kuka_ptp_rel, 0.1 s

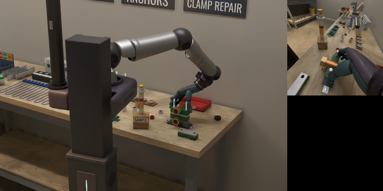R joints 42 86 21 47 5 86 -103, 492 -199 89, -46 10 -88, 21 98 0, 91, tips 15 -7 123, 21 99 125, 4 99 125, -12 96 121, -28 97 106. Torso joints 844. Base. Camera -1503 -717 969, 88 31 -37, 34 -94 0

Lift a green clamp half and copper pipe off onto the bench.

GRIP(75.5)
SET_thumb({thumb_x 0.3, thumb_y 18.6, thumb_z 2.9})
SET_index({index_x 0.0, index_y -9.9, index_z 1.6})
SET_middle({middle_x 0.0, middle_y -5.4, middle_z -0.2})
